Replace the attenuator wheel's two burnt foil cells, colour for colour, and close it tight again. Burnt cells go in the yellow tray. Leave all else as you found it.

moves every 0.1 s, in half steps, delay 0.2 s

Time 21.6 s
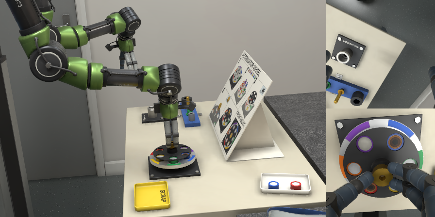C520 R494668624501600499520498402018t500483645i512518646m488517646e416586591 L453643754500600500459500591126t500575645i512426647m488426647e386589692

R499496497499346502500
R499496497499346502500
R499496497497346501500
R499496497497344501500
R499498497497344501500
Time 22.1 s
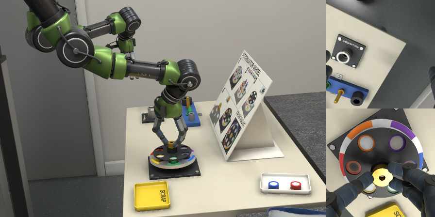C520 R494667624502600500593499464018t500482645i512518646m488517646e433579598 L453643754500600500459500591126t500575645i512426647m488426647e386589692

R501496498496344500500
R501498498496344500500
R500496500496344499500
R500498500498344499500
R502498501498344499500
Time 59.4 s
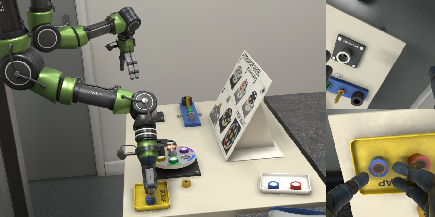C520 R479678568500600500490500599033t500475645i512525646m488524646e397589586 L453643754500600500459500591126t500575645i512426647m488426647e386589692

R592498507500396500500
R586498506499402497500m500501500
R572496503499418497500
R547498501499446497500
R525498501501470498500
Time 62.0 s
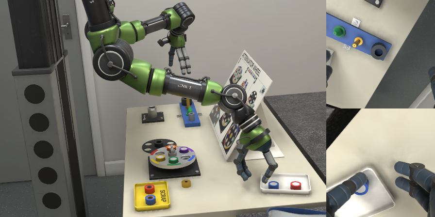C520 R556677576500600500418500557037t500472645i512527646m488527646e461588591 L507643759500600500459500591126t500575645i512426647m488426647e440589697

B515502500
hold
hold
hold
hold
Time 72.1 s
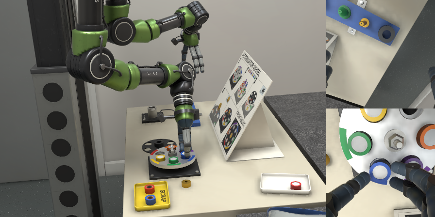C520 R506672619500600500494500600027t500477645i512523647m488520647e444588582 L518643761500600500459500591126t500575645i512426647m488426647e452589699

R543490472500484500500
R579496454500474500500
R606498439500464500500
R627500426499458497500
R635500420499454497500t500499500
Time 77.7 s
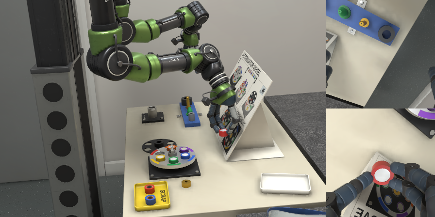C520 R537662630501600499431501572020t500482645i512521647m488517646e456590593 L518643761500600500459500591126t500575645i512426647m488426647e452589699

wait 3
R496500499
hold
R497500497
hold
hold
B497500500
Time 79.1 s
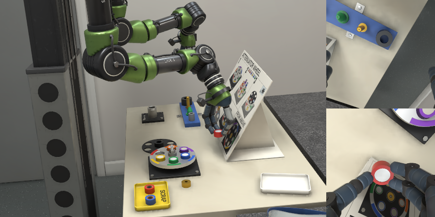C520 R531662630500600500431500572020t500482645i512521647m488517646e451590592 L513644761500600500459500591126t500575645i512426647m488426647e447589698

B437492500
B434492499
B434492499
B437492499
B442492500
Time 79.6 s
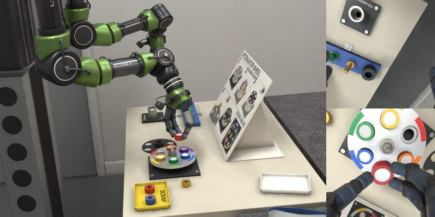C520 R498661626500600500431500573020t500482645i512521647m488517646e421590589 L480643757500600500459500591126t500575645i512426647m488426647e418589695

B449493500
B458495499
B470497499
B483498500
hold
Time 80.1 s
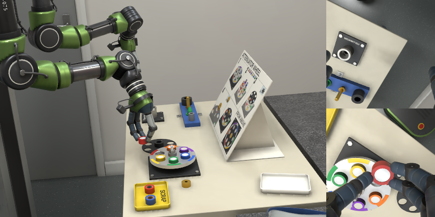C520 R471661623501600500431500573020t500482645i512521647m488517646e393590586 L453643754501600500459500591126t500575645i512426647m488426647e389589692

hold
hold
hold
hold
hold
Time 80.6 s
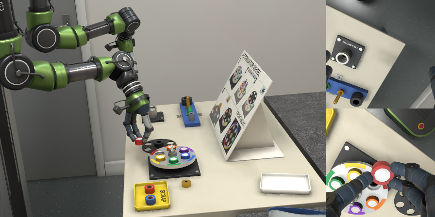C520 R470662623500600500431500573020t500482645i512521647m488517646e388590586 L452644754500600500459500591126t500575645i512426647m488426647e385589692

hold
hold
hold
R519500507
R537500515
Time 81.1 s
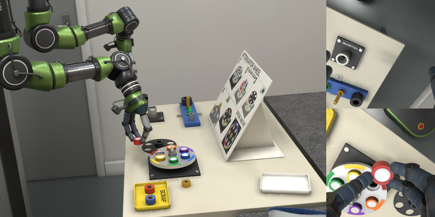C520 R469662623500600500431500573020t500482645i512521647m488517646e388590586 L451643754500600500459500591126t500575645i512426647m488426647e385589692

R562504527 L496498499
R579510534
R570522530
R550534520
R522544509
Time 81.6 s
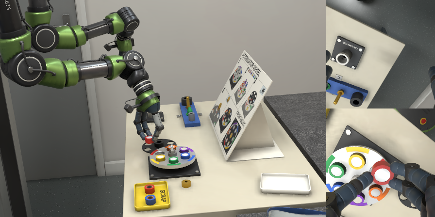C520 R480663627500600500431500573020t500482645i512521647m488517646e396589591 L451643754500600500459500591126t500575645i512426647m488426647e385589692

R508546501
R499536497
R496526499
hold
hold
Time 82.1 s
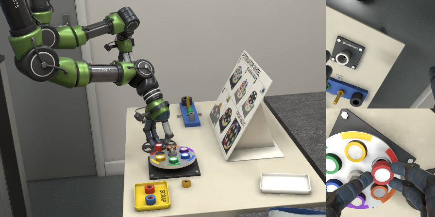C520 R485671629500600500431500573020t500482645i512521647m488517646e404588596 L451643754500600500459500591126t500575645i512426647m488426647e385589692

hold
hold
hold
R499500497
R501502496
R501506496
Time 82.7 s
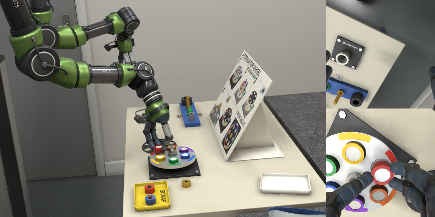C520 R484673629500600500431500573020t500482645i512521647m488517646e405588597 L451643754500600500459500591126t500575645i512426647m488426647e385589692

R501508498t500511496m500490496
R498510499500508500500
R498510499500518500500
R498510499500526500500
R499506497500528500500
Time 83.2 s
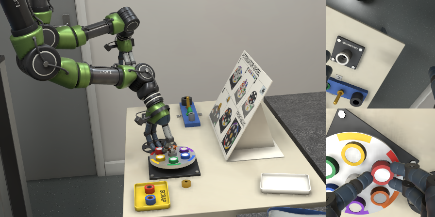C520 R485674629500600500433500574020t500482645i512521646m488517646e405588597 L451643754500600500459500591126t500575645i512426647m488426647e385589692

R497504497500520500500
R499500497500512500500
hold
hold
hold
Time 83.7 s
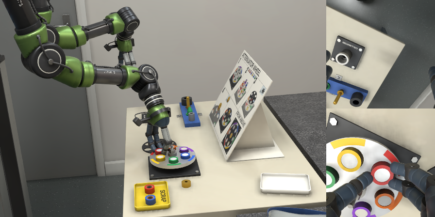C520 R485676629500600500445500583020t500481645i512521646m488517646e408587599 L451643754500600500459500591126t500575645i512426647m488426647e385589692

Rt500506498i500494498m500495498
R498498499t500499500i500499500m500499500
R498496499t500498500i500501500m500501500
R498494499t500499500
R496482499t500499500i500502500m500502500
R496470499t500498500i500503500m500503500
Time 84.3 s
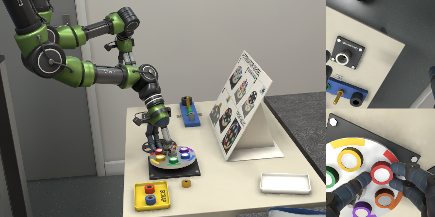C520 R485675629500600500445500583024t500479645i512522647m488518646e409587599 L451643754500600500459500591126t500575645i512426647m488426647e385589692

R498464499t500490500i500510500m500512500
R498466506500496500500i500508500m500510500
R498476527500484500500t500493500i500504500
R495488556500468500500
R493498598500446500500
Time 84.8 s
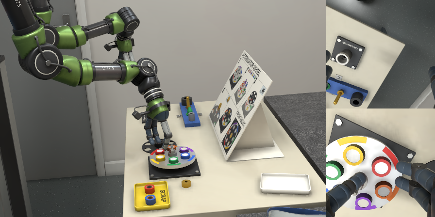C520 R485670629500600500444500583041t500471645i512530647m488528646e407587598 L451643754500600500459500591126t500575645i512426647m488426647e385589692

R489506631500428500500
R489518646500420500500
R487532641502422501500
R490534612502438501500
R491530576502458501500
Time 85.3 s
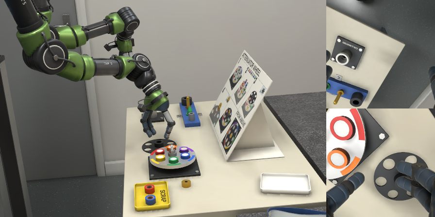C520 R484671652500600499414500552043t500469645i512530647m488529646e409586604 L451643754500600500459500591126t500575645i512426647m488426647e385589692

R495518539503476499500
R496508516503490499500
hold
hold
hold
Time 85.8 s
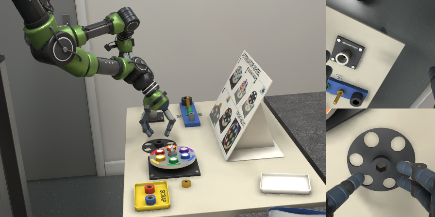C520 R483676665500600499404500529043t500469645i512530647m488529646e413583613 L451643754500600500459500591126t500575645i512426647m488426647e385589692

hold
R501508498500496500500
R503518499500490500500
R503528499500490500500
R501532498
R499534497
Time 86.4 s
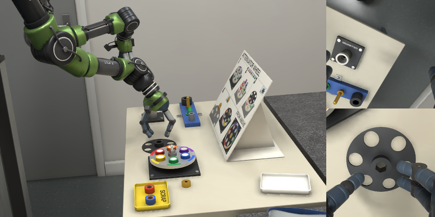C520 R483677665500600500404500527043t500469645i512530647m488529646e414582613 L451643754500600500459500591126t500575645i512426647m488426647e385589692

R499530497t500504500i500496500m500496500
R498522499t500512500i500488500m500489500
R498516499t500504499i500496499m500497499
Rt500502500i500498500m500498500
Rt500504500i500499500m500496500
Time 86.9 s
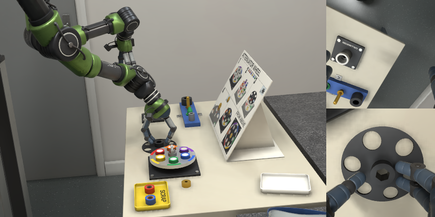C520 R483684665500600500403500524036t500473645i512526647m488526646e417580617 L451643754500600500459500591126t500575645i512426647m488426647e385589692

Rt500504500i500501500m500497500
Rt500504500m500496500
Rt500503499i500497499
Rt500509497i500492498m500493498
R496492499t500515494i500487496m500488496
R496478499t500516493i500487496m500487495
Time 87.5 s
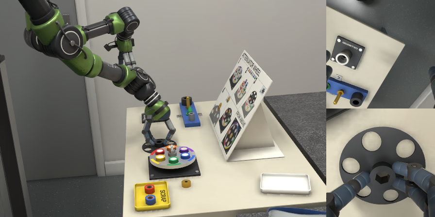C520 R483685665500600500403500524027t500479645i512523646m488522647e418579618 L451643754500600500459500591126t500575645i512426647m488426647e385589692

R499452497m500486496
R499422497t500515495
R501404487500506500500t500514495
R505400472500516500500m500486495
R515418441500536500500
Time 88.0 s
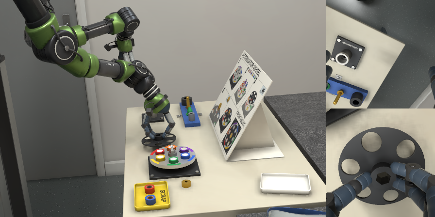C520 R483676665500600500403500525023t500481644i512521646m488521646e414582614 L451643754500600500459500591126t500575645i512426647m488426647e385589692

R525444405500562500500
R536470372500584500500
R541488348500600500500
R544496347500600500500
R540498357497594501500
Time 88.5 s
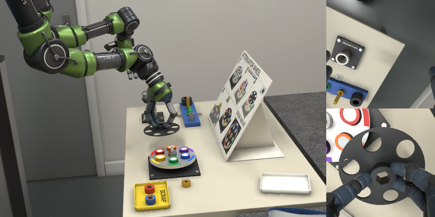C520 R488663649500600500419500558023t500481644i512521646m488521646e410585605 L451643754500600500459500591126t500575645i512426647m488426647e385589692

R530498387497574501500
R519498426497550501500
R510498459498528499500
hold
hold
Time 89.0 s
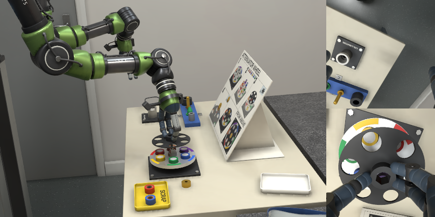C520 R494663625500600501462499592023t500481644i512521646m488521646e414585600 L451643754500600500459500591126t500575645i512426647m488426647e385589692

hold
hold
R498504499500498500500
R496508499
R496516499
R496524499
